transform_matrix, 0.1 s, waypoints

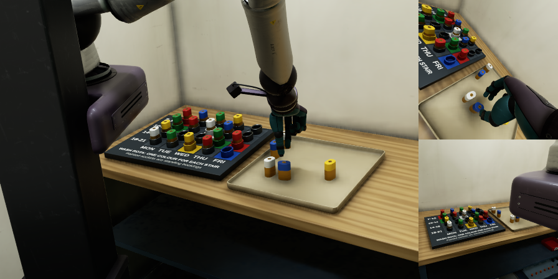R 367 -333 89, 0 0 -100, 100 -6 0, 28, tips 15 25 125, 24 69 126, 7 68 125, -10 41 66, -21 39 60. Camera -842 -457 629, 90 22 -39, 20 -98 -9
matrix: 0.064 0.998 0.003 0.367 0.998 -0.064 0.004 -0.333 0.004 0.003 -1.000 0.089; gripper: 0.028; thumb: 0.015 0.025 0.125; index: 0.024 0.069 0.126; middle: 0.007 0.068 0.125; ring: -0.010 0.041 0.066; little: -0.021 0.039 0.060

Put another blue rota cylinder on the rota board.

matrix: 0.064 0.998 0.001 0.365 0.998 -0.064 0.002 -0.335 0.002 0.001 -1.000 0.080; middle: 0.006 0.067 0.125
